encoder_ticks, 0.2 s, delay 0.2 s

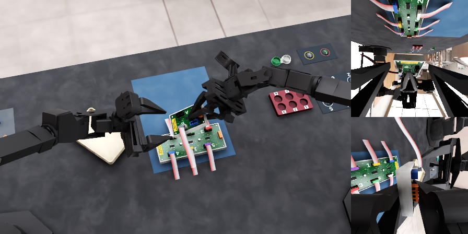R joints 51 16 97 54 41 13, 312 6 153, -6 76 -65, -3 65 76, 16. L joints 42 5 130 111 42 -135, 301 78 141, 10 -93 -35, 99 10 1, 66. Camera -100 137 959, 45 -9 -89, -12 -99 4
2624,2227,3151,2662,2512,2196,16,2531,2103,3522,3312,2523,508,66

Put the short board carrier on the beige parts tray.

2624,2227,3151,2662,2512,2196,11,2531,2104,3522,3327,2531,494,66
